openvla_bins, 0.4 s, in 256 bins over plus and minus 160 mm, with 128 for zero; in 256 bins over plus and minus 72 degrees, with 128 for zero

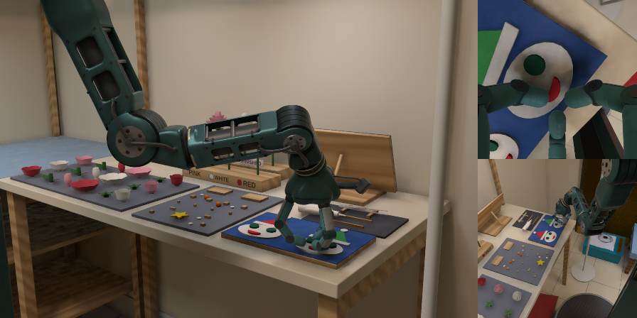R 136 164 949, 1 98 21, -61 17 -77, 20, tips 0 -19 136, 15 9 136, -15 9 136. Base. Camera 387, -2 -98 -21

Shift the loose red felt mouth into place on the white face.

134 129 128 127 105 123 34 128 128 128 128 128 128 128 128 128 128 128 128
